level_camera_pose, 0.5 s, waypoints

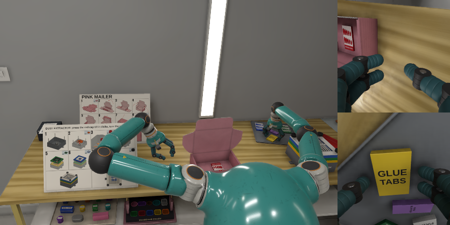R 685 922 1422, 14 97 20, -71 -4 70, 63, tips 0 -41 145, 12 39 146, -12 40 147. L 14 794 1039, 49 87 10, -85 50 -16, 26, tips 0 22 145, 12 -21 146, -12 -21 146. Base. Camera 944, 1 48 88, 100 -3 0
R671731606514597520429496570063t500500500i500500500m500500500 L504699510549587510415550484026t500500500i500500500m500500500 B500500500

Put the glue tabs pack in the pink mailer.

R671731606514597520429496570039t500510500i500490500m500490500 Li500501499
